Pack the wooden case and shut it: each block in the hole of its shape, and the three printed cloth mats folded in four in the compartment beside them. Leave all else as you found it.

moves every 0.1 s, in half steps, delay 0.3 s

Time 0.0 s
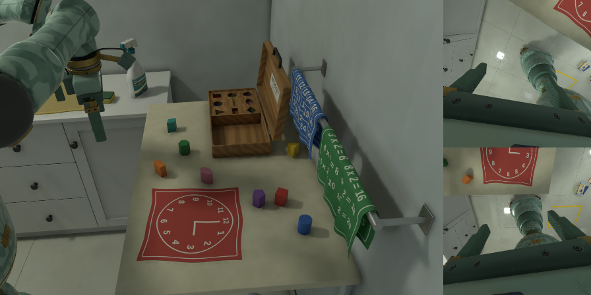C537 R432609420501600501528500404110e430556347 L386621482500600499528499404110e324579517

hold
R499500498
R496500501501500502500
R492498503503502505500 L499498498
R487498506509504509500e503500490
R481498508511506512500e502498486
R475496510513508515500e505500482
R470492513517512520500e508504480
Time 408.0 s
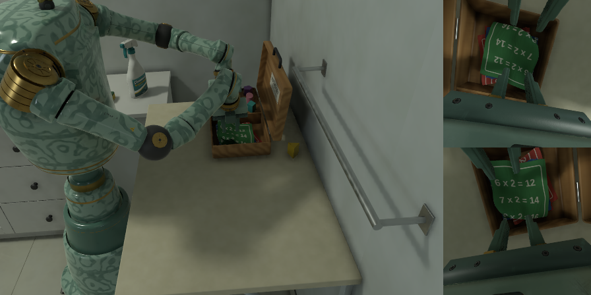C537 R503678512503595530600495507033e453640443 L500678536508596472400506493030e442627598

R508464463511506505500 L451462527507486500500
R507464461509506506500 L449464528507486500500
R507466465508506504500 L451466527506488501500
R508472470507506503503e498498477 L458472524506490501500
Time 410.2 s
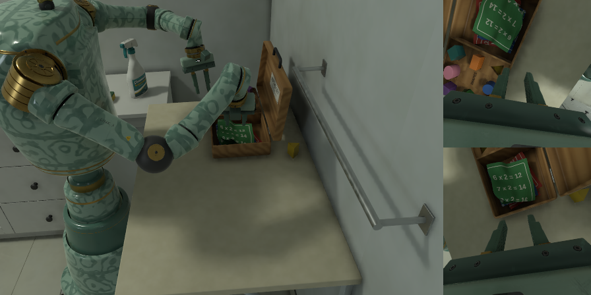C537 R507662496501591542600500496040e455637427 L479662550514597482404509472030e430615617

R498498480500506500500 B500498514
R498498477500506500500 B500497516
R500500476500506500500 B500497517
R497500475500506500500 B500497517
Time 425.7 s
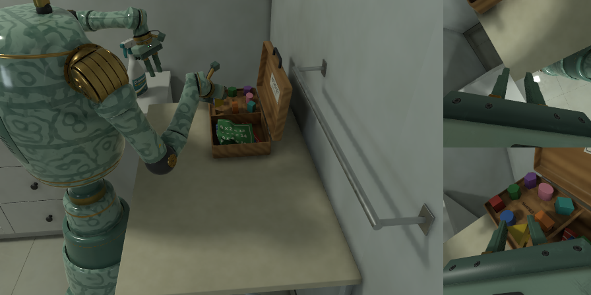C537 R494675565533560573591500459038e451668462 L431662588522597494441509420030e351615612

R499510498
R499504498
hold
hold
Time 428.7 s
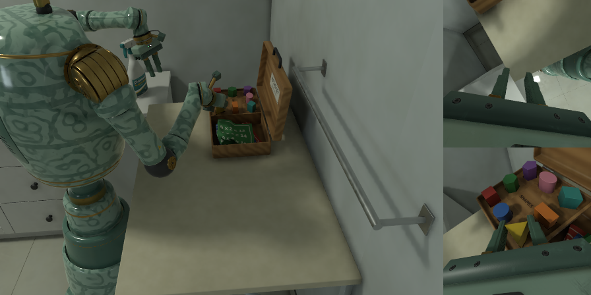C537 R494683565532560574592500460038e450669459 L431662588522597494441509420030e351615612

R500510500
R500510500
R499510498
R499508498
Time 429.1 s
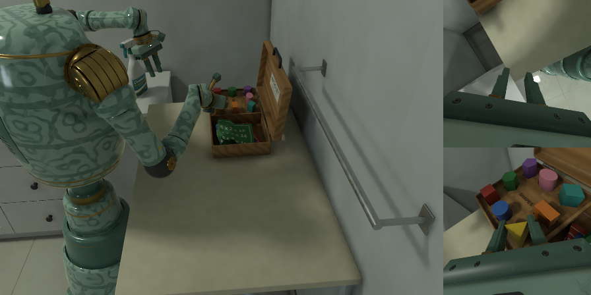C537 R494685565532560574592500460038e450669458 L431662588522597494441509420030e350615612

hold
hold
hold
R500498500500500500510
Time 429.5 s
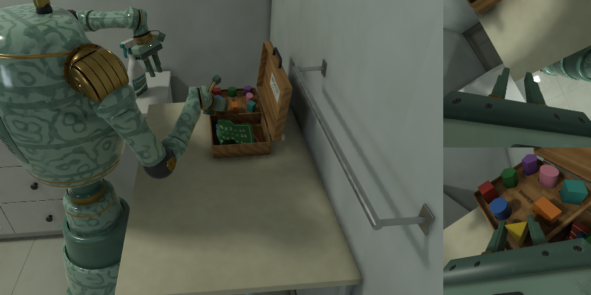C537 R494687565532560574592500460038e450669458 L431662588522597494441509420030e350615612

R500498500500500500508
hold
hold
hold
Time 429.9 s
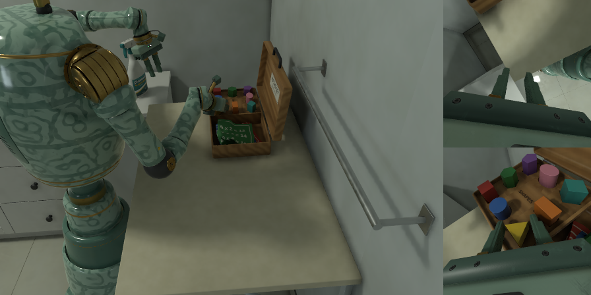C537 R494687565532560574592500460047e450669458 L431662588522597494441509420030e350615612

hold
R499494498
R498488497
R498482494
R497474492
R498466490
R498458487499498498497
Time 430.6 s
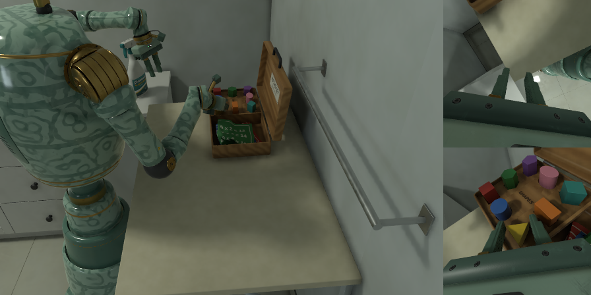C537 R494685564532560574592500460046e450669458 L431662588522597494441509420030e350615612

R505452487496496498500
R512446486492494496500
R521440485488490494500
R529434482486486490496
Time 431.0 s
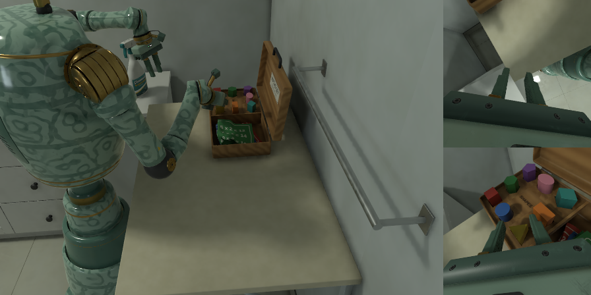C537 R494678562532560574592500461044e451669458 L431662588522597494441509420030e350615612

R533432481484486492500
R536430482481486491497
R536430482483486490500
R538430481483486490500
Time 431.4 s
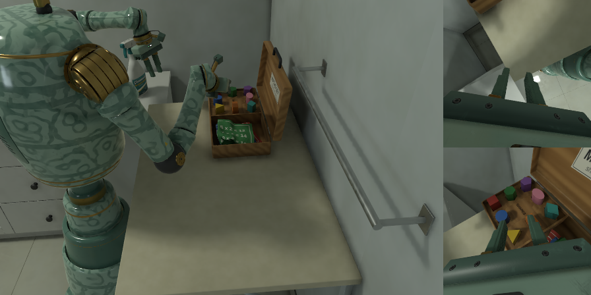C537 R498665559530564571594492468039e459665460 L431662588522597494441509420030e350615612

R538430481483486490500
R539434482483486490496
R544442486484488492500
R548450488487490492500
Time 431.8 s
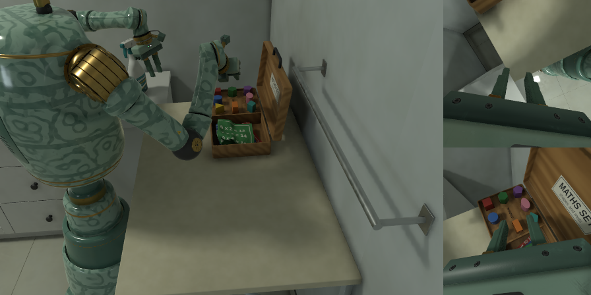C537 R506650555527571565596481480036e472657465 L431662588522597494441509420030e350615612

R553458492489490495500
R557464494492492496497
R558468496491494494500e524460517
R558472496491494494500e520460518
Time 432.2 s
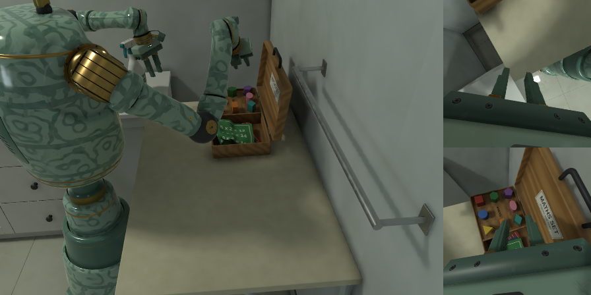C537 R516637552527576559596473492032e483645469 L431662588522597494441509420030e350615612

R559472497494494495500
R559470497494494495500
R554474496494494495500
R544478496495496496497
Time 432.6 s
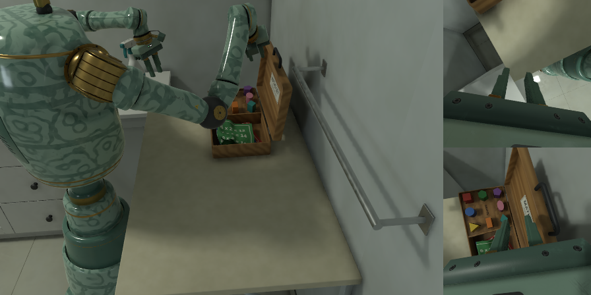C537 R529630551526579555595470500029e489636473 L431662588522597494441509420030e350615612

R532484497495498496500
R520490498
R509494499
hold
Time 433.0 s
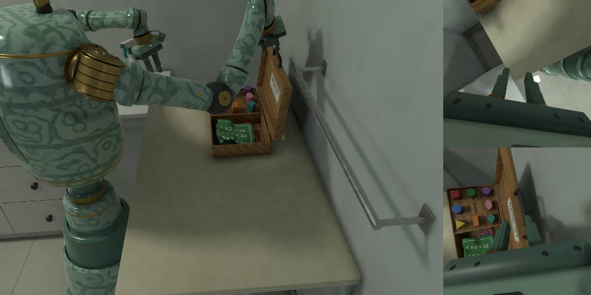C537 R540625550525581553594467506028e494626476 L431662588522597494441509420030e350615612

hold
hold
hold
hold
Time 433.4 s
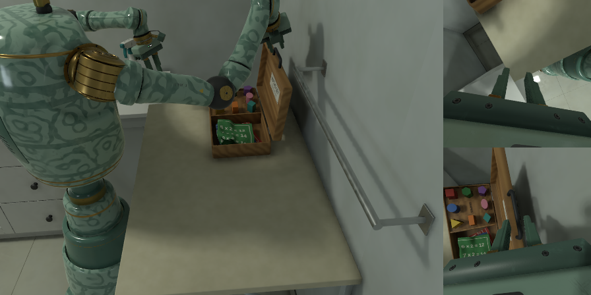C537 R543623550526582552594466506026e494624477 L431662588522597494441509420030e350615612

R498502501
R501506504
R503510508
R504514509
R505518511
R506520513
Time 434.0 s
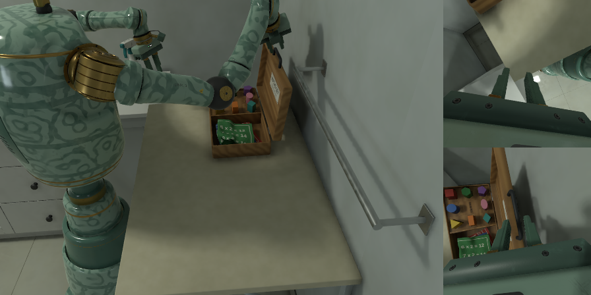C537 R543624551526582552594466506026e494624477 L431662588522597494441509420030e350615612

R506522513
R505522514
R505520511
R504516509
